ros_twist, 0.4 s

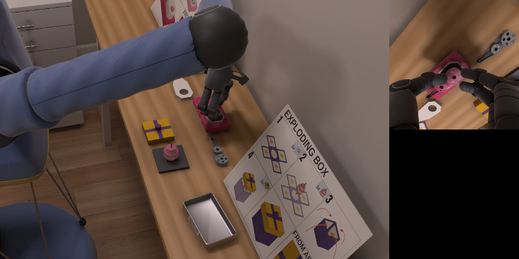R 677 -13 61, 0 -2 -100, -64 -77 2, 25, tips 0 -25 158, 15 22 160, -15 22 160. Base. Camera 289 -1235 1239, 18 68 -71, 98 -20 6

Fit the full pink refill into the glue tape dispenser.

twist: {linear: {x: -0.001, y: 0.003, z: -0.006}, angular: {x: 0.05, y: -0.03, z: 0.04}}
gripper: {position: 0.010}
thumb: {thumb_x: 0.000, thumb_y: 0.000, thumb_z: 0.000}
index: {index_x: 0.000, index_y: 0.000, index_z: 0.000}
middle: {middle_x: 0.000, middle_y: 0.000, middle_z: 0.000}
cmd_vel: {linear: {x: 0.000, y: 0.000}, angular: {z: 0.000}}
